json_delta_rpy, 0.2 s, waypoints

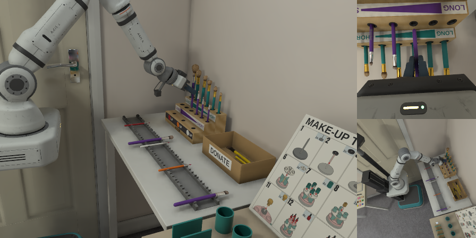R 721 163 172, 81 20 -55, -23 97 1, 8. Camera 259 -1057 522, 29 89 -35, 95 -30 4

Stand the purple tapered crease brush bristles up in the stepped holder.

{"arm": {"position": {"x": 0.3, "y": 0.1, "z": -15.0}, "rotation": {"roll": 0.0, "pitch": 0.8, "yaw": 0.0}, "grip": 0.00}}
